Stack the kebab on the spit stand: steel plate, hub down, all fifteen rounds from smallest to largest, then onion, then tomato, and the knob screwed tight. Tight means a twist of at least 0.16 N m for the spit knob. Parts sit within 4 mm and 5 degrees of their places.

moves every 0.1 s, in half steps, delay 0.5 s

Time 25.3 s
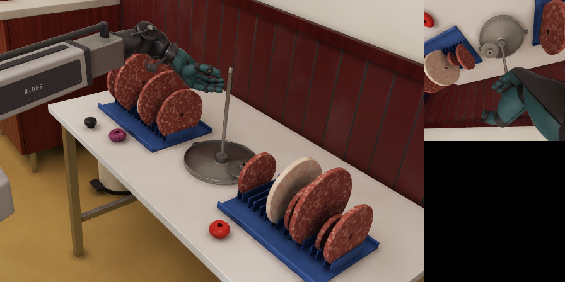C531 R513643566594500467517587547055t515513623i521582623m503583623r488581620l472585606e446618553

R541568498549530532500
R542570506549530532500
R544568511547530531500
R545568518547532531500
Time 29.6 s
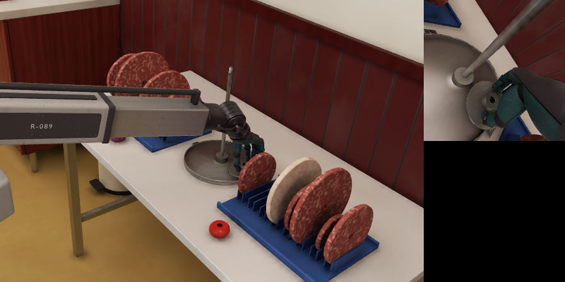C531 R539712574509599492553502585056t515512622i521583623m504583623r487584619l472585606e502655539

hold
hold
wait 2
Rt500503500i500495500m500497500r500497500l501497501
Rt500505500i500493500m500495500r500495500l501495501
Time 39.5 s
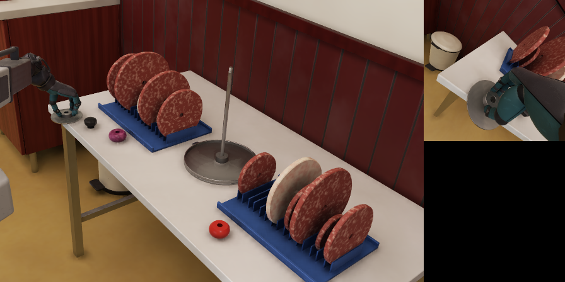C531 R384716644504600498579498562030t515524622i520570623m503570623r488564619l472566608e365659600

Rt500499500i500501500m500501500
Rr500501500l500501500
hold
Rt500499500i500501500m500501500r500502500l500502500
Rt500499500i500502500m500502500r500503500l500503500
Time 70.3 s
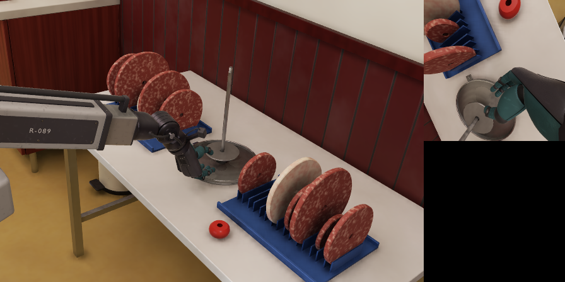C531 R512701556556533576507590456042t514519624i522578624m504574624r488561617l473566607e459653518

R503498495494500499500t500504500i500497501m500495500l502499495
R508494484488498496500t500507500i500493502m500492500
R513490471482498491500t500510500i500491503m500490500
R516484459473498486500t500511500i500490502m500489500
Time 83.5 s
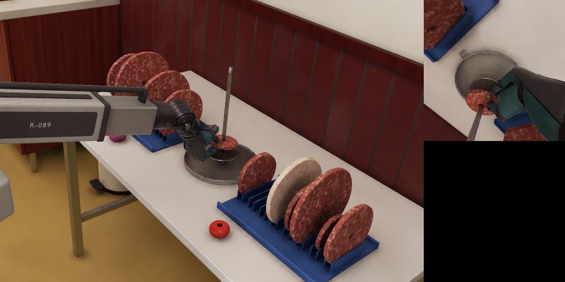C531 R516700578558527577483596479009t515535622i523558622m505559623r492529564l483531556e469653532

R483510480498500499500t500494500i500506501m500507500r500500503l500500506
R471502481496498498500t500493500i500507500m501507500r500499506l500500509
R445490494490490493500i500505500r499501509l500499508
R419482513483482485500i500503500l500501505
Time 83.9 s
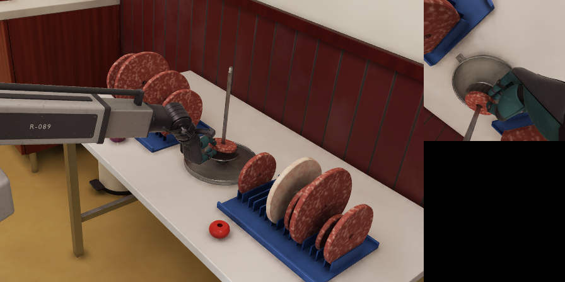C531 R513701574558527577483596479012t515533622i524560622m505560623r492529565l483531557e467654529

R409476534479478480500r499502505l500502504
R408476550476476477500l500502504
R409478559476474477500r500501503l500501502
R412480563477472475500r500501502l500500502
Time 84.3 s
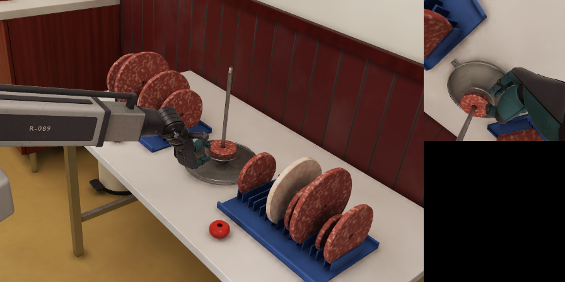C531 R508702570557528577485596477024t515528622i524566623m505567623r492529569l482531562e462655526

R412482563477472475500t501501501l500500502
R411482565477474475500l500500503
R413482566477474475500l500500502
R415482567477474475500
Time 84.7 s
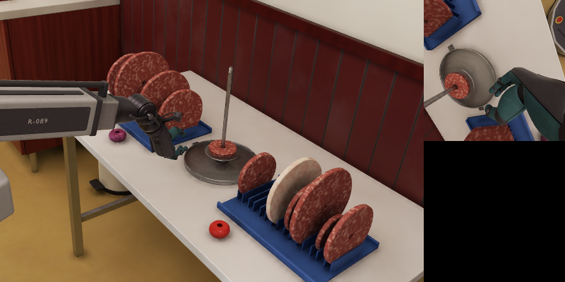C531 R488697577548532581505592461027t514526621i524568623m506568623r491531576l482532568e445650530

R416482568477476475500
R417482570478476473500
R421482576477476470500
R427484582478476469500
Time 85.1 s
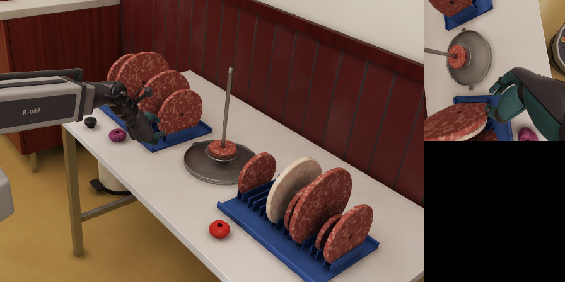C531 R471694589540537584527583450027t515526622i524568623m506568623r491532578l482532569e427647541

R442488592479476467500
R459492598481478468500
R476494596482482469500
R490496582488484471500
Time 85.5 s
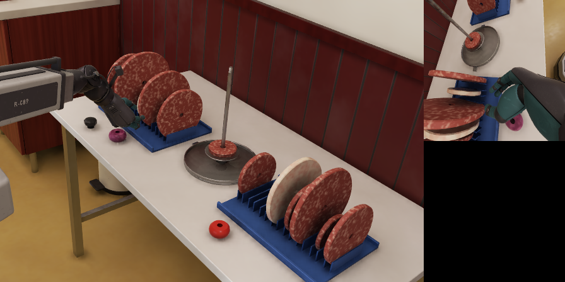C531 R450690605532546583554563444026t515527622i524568623m506568623r491532578l482532570e410646554

R499498560492488480500
R500500540496492487500
R502500519
R502500505499500497500
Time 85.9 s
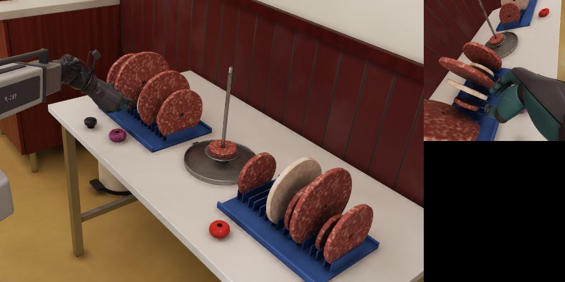C531 R438687624531551580575538446026t515527622i524568623m506568623r491532578l482532570e397648571

hold
R503500499
hold
hold
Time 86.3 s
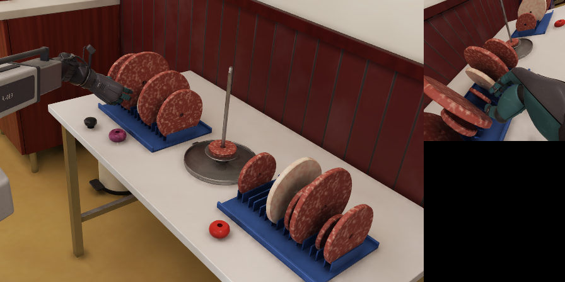C531 R437687636532552579583524450026t515527622i524568623m506568623r491532578l482532570e393651584

R504500500
hold
hold
R503500499
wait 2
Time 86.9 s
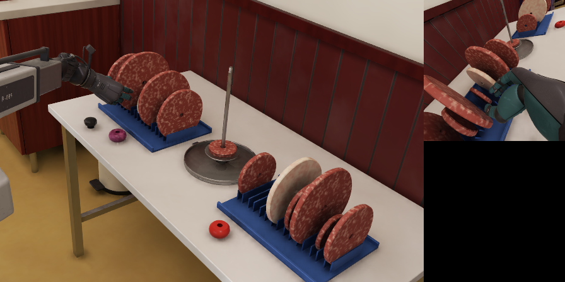C531 R437687636533552579583524450026t515527622i524568623m506568623r491532578l482532570e393652585

R516512508
R527524518
R531526523
R526520520
R523518516
R522518514
R524518514
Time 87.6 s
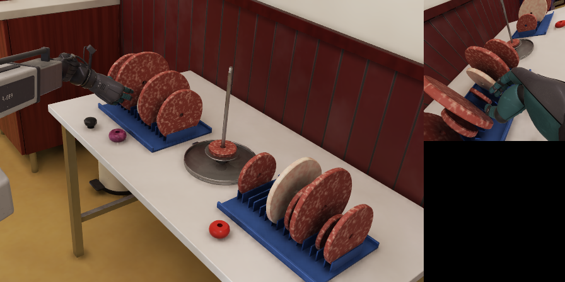C531 R438687636533552579583524450026t515527622i524568623m506568623r491532578l482532570e394652585

R523518516
R521518515
R520516514
R521516515
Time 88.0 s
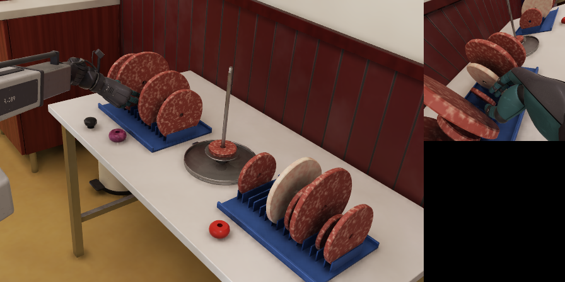C531 R443692640533552579583524450026t515527622i524568623m506568622r491532578l482532570e399656590

R521516515
R522516514
R519516512
R512510506
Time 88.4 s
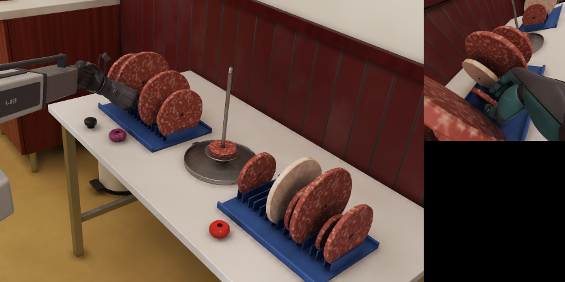C531 R448697644533552579583524450026t515527622i524568623m506568623r491532578l482532570e403660593

R505504503
hold
hold
hold
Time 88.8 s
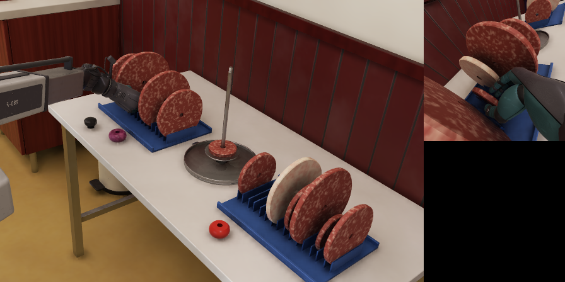C531 R452700647533552579583524450026t515527622i524568623m506568623r491532578l482532570e406663597

hold
hold
R500498500
hold
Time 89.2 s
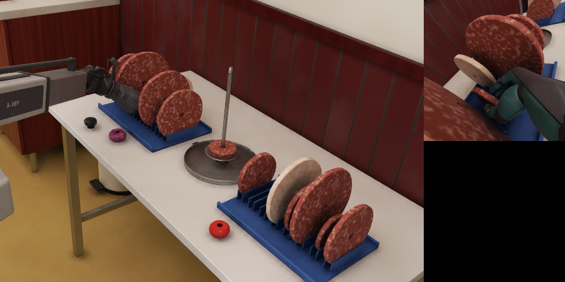C531 R454701648533552579583524450026t515527622i524568623m506568623r491532578l482532570e407664598

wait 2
Rt500504500i500495500m500497501
Rt500506499i500493499m500496500
Rt500506500i500493499m500495500
Rt500505500i500495499m500494500
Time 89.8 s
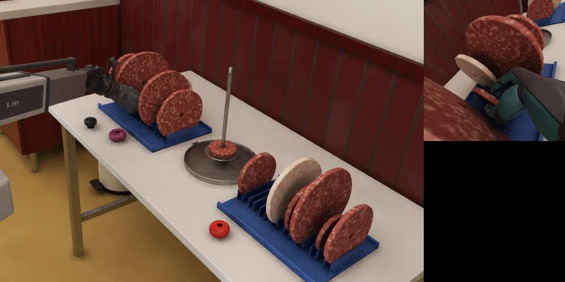C531 R453701648533552579583524450026t515527622i524568623m506568623r491532578l482532570e407664598

Rt500499500
Ri500503501m500495500
Rt500506498i500501500m500498499
Rt502519493i499495498m500493496r500499497l501500498
Rt503529487i498487496m499489494r500499496l502499496
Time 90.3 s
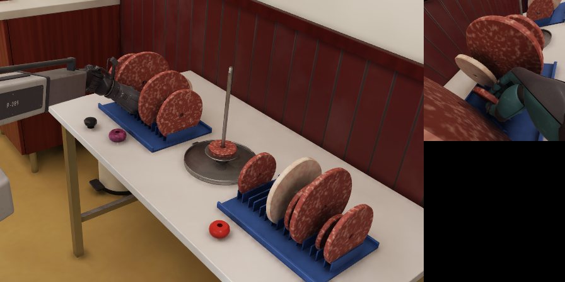C531 R453701648533552579583524450017t515531622i524562623m506565623r491532578l482532570e407664598

Rt503528486i498487496m499485492r500499496
Rt503527487i498487496m499485493r500499496l502499496
Rr500499496l501499496
Rr500499496
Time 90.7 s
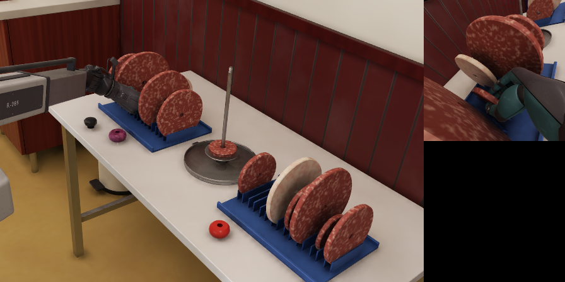C531 R454701648533552579583524450015t515532622i524562623m506561623r491532578l482532570e407664598

Rr500499496l501499496
Rr500499496l501500497
R498494499500500500500
R494482495498504499500r500499496l500500498
R488468492495508497500
R483458489494512495500t503526488i498487496r500500496l500501498
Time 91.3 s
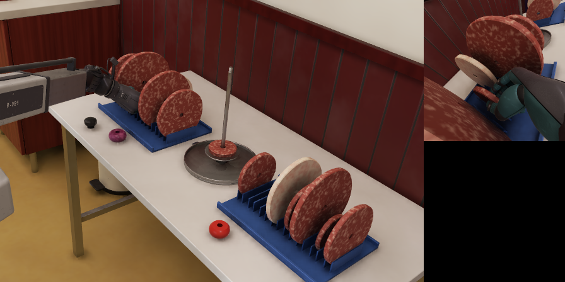C531 R454701648533552579583524450010t515535621i524561622m506560622r492530572l483530563e407664598

R479446485494514495500
R476436481496514496500
R474426471498514499500t503524489i498486496r500500497
R470418458505514503500
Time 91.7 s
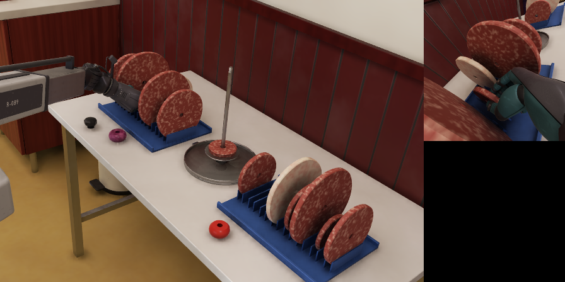C531 R453699647535553578582522448010t515535621i524561622m506561622r492529568l483530559e406663598

R470412444514510507500
R477410435522506514500
R491414428528504516500
R505416424533502519500
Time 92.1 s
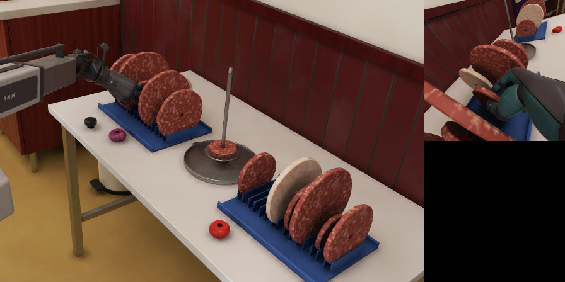C531 R448687644544554572578517439009t516537621i524562622m505561623r492529566l483531557e400654599

R524424427535500520500
R544430430537500521500
R564436436538502522500
R576444438538504522500t502523489i497485495m500484492l501500500
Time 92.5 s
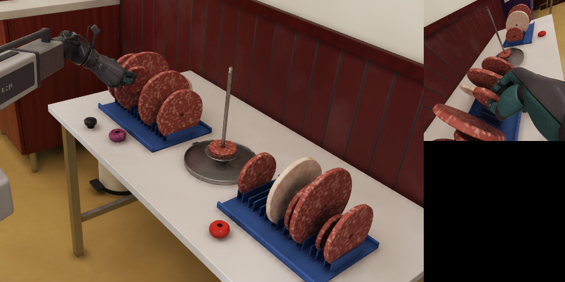C531 R442669632545550575572530437009t516537621i524562623m505561623r492529565l483531557e394638589

R584454441537506519500
R588460441537506521500
R590462442537508521500
R592464443537510521500
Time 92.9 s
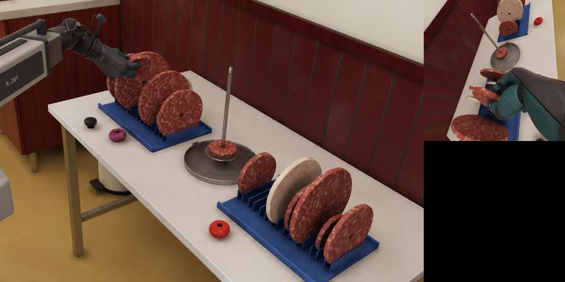C531 R448653617539535585565555448009t516537621i524562623m505561623r492529565l483531557e400624568

R592468448537510521500
R593470449537512521500
R593472449537512521500
R594474451535512520500
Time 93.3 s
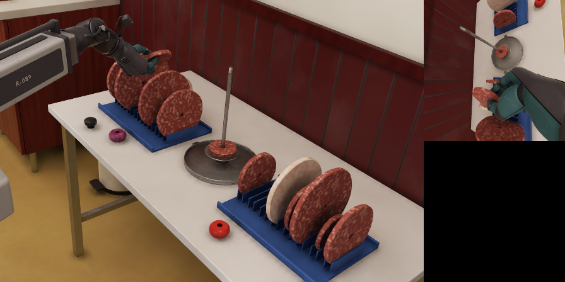C531 R465642605538518591553577463009t516537621i523561622m507561623r492529564l483531556e416617550

R596476452535512520500
R596478452535512520500
R590484456533512519500
R579492464529510517500
